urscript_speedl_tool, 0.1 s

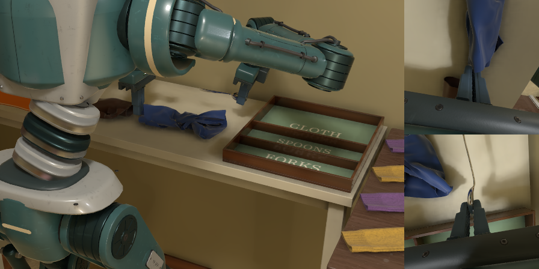R 110 648 1438, -16 95 26, 38 -18 91, 8. L -161 690 1453, -1 100 -1, -43 -1 -90, 2. Base. Camera 719, 0 46 89, 100 -1 0

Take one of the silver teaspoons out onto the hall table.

speedl(in_tool([0.111, 0.138, 0.052, 0.00, 0.00, 0.00]), a=5) # right
rq_move(242) # right
speedl(in_tool([0.000, 0.000, 0.000, 0.00, 0.00, 0.00]), a=5) # left
rq_move(255) # left
set_base([0.000, 0.000, 0.00])
